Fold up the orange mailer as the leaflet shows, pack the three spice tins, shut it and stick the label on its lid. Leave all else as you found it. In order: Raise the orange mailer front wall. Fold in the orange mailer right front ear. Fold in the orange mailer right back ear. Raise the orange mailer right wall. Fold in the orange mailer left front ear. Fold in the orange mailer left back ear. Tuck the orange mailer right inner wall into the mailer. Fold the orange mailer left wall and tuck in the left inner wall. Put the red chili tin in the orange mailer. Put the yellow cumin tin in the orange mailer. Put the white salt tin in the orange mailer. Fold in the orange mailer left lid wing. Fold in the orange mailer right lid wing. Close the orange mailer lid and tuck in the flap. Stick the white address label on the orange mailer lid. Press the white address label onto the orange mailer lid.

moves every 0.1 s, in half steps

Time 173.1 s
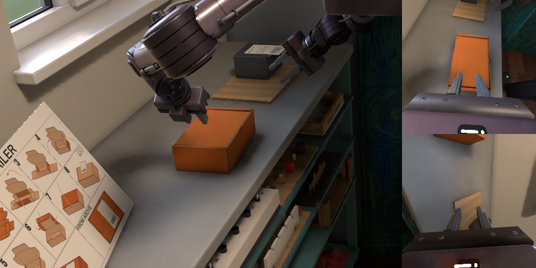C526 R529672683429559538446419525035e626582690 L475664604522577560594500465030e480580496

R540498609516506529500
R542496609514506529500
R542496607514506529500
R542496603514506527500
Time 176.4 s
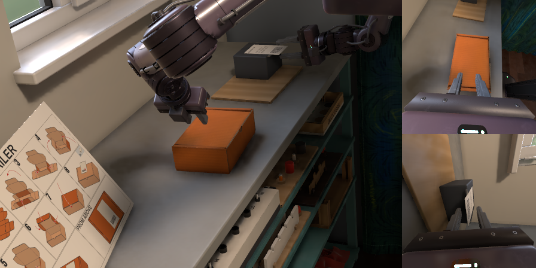C526 R536672733417518552484402508035e622592686 L475664604522577560594500465030e481580496

hold
hold
hold
hold
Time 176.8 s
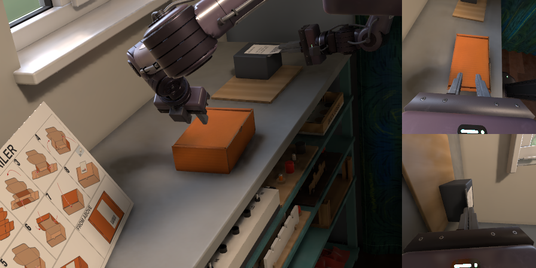C526 R536672733417518552484402508000e622592686 L475664604522577560594500465030e481580496

hold
R506498496
R510494493
R517488489
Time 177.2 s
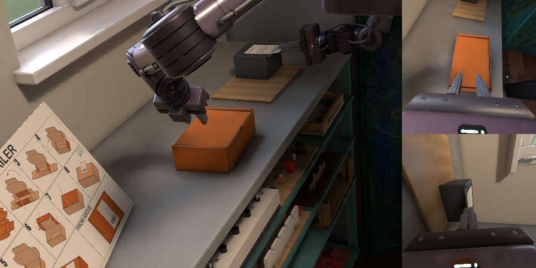C526 R537672732417518552484402509000e623592686 L475664604522577560594500465030e481580496

R525482484
R529474484
R537468481
R544454477
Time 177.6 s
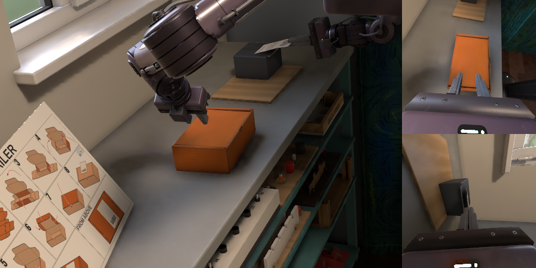C526 R545666728417518552484402509000e627585688 L475664604522577560594500465030e481580496

R550442468
R542440447500500496500
R524446424497498492500
R489466407495496488500
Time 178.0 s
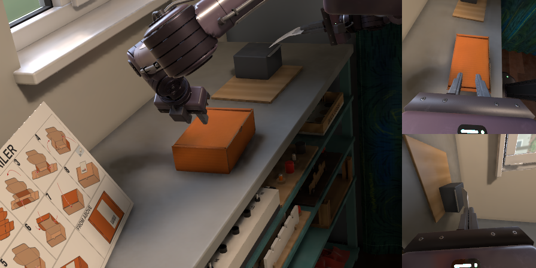C526 R552654715417523551479403510000e633571691 L475664604522577560594500465030e481580496

R454486397493496485500
R438494396493496485500
R434496399493496486500
R432498399493496486500
